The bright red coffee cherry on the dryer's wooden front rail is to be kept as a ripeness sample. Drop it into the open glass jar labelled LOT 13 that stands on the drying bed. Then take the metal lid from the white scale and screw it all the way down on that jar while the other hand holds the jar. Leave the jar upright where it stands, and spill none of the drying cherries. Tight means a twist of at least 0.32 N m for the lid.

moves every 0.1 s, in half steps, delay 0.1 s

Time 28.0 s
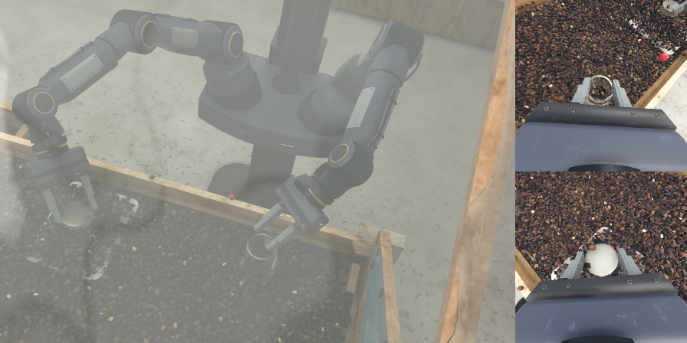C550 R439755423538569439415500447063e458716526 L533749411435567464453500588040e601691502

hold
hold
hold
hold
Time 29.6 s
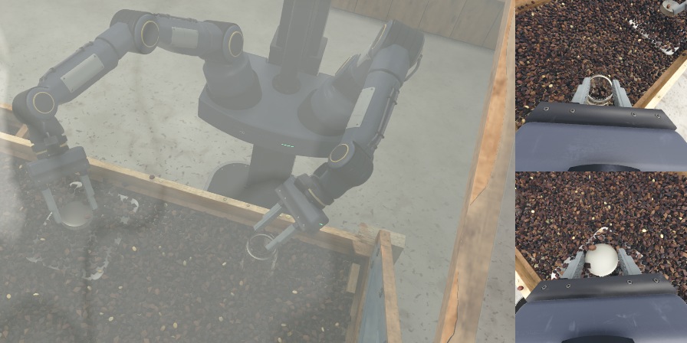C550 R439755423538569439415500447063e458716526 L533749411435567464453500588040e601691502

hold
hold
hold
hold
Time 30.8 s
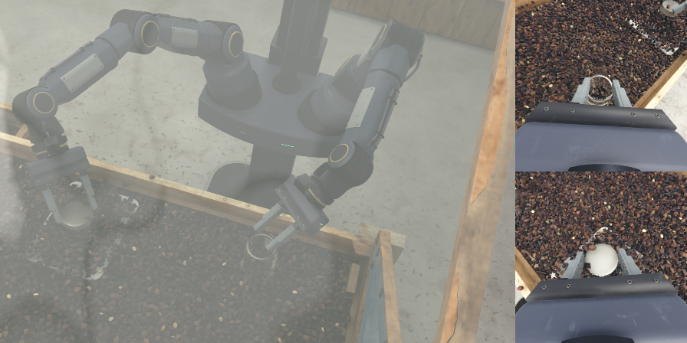C550 R439755423538569439415500447063e458716526 L533749411435567464453500588040e601691502

hold
hold
hold
hold
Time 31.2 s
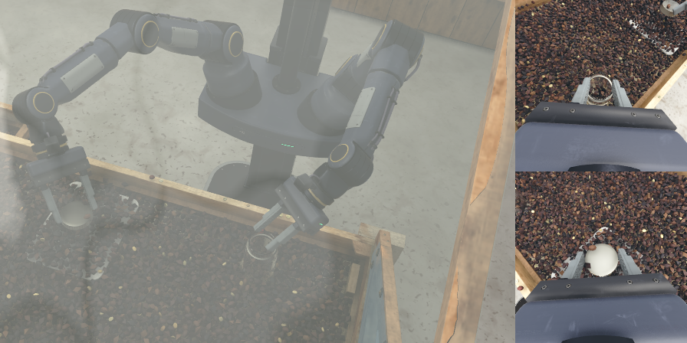C550 R439755423538569439415500447063e458716526 L533749411435567464453500588040e601691502

hold
hold
hold
hold
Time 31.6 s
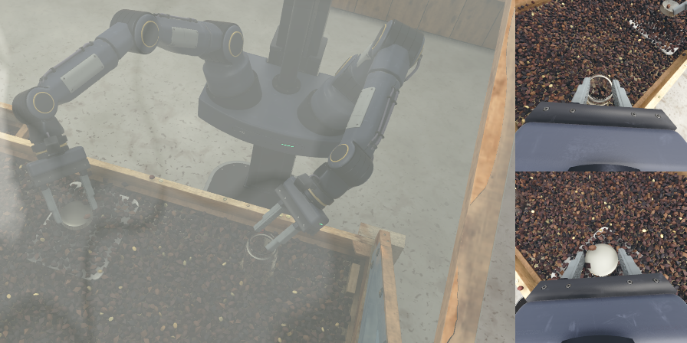C550 R439755423538569439415500447063e458716526 L533749411435567464453500588040e601691502

hold
hold
hold
hold
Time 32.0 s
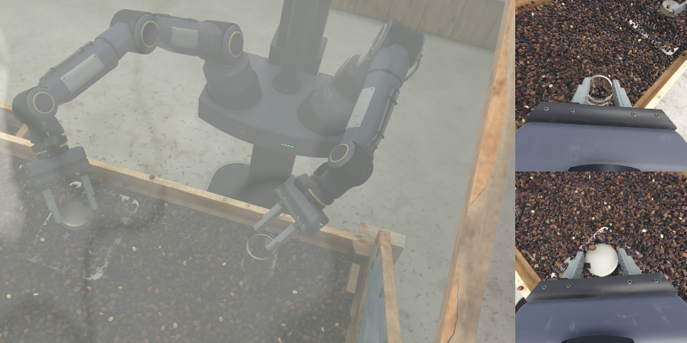C550 R439755423538569439415500447063e458716526 L533749411435567464453500588040e601691502

hold
hold
hold
hold
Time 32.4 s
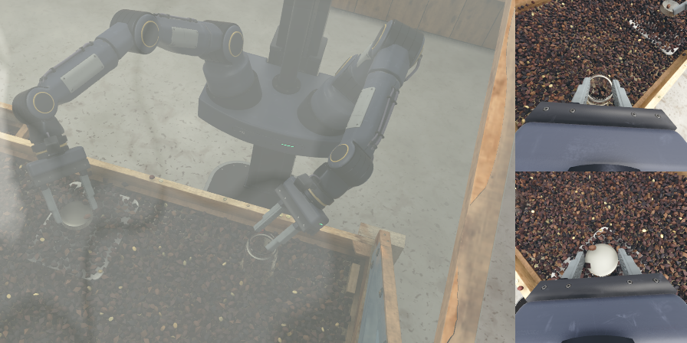C550 R439755423538569439415500447063e458716526 L533749411435567464453500588040e601691502

hold
hold
hold
hold
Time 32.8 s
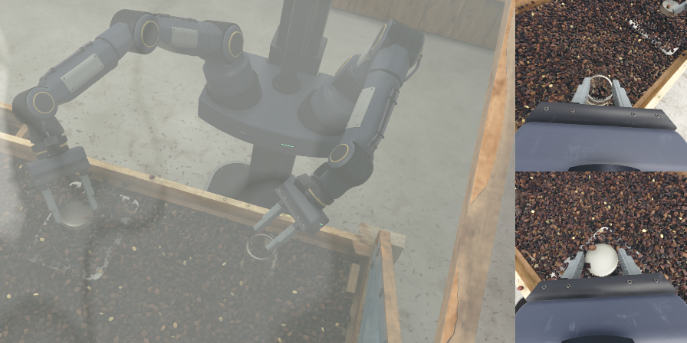C550 R439755423538569439415500447063e458716526 L533749411435567464453500588040e601691502

hold
hold
hold
hold
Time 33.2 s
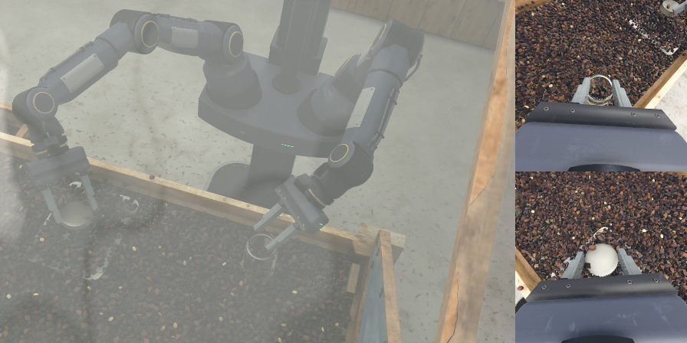C550 R439755423538569439415500447063e458716526 L533749411435567464453500588040e601691502

hold
hold
hold
hold
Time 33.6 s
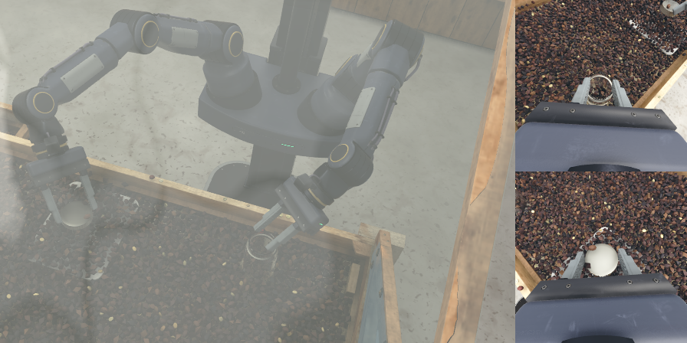C550 R439755423538569439415500447063e458716526 L533749411435567464453500588040e601691502

hold
hold
hold
hold
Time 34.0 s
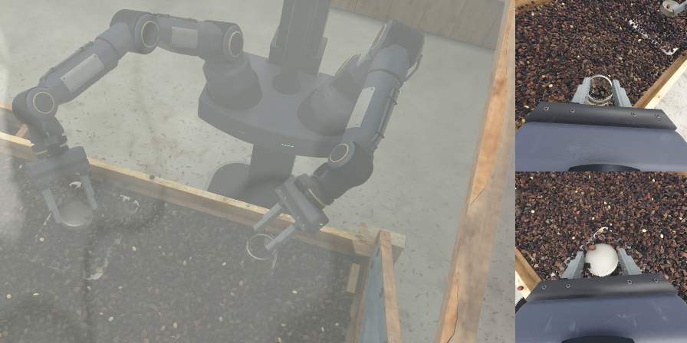C550 R439755423538569439415500447063e458716526 L533749411435567464453500588040e601691502

hold
hold
hold
hold
